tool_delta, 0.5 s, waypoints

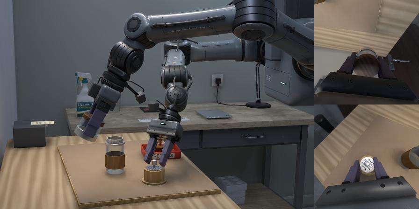R 0 417 1331, -30 78 -55, -88 0 48, 40. L -173 289 1190, -46 88 -8, 20 1 -98, 60. Base. Camera 1544, 0 19 98, 100 -1 0

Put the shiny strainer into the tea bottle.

R501501503500500500460 L500500500500500500490 B500500500
